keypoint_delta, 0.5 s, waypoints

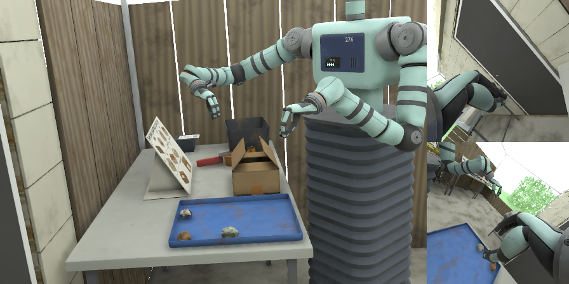R -20 307 1558, 23 94 -24, 26 -30 -92, 45, tips 13 10 104, 18 68 105, 4 68 105. L 175 308 1214, -47 85 -23, 67 52 53, 0, tips 10 -35 102, 19 -39 105, 3 -41 105. Base. Camera 660, -2 25 97, 100 8 0

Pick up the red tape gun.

R491537577528496501462505488t500500500i500500500m500500500 L500500499t501500500i501497501m500501499 B500500500
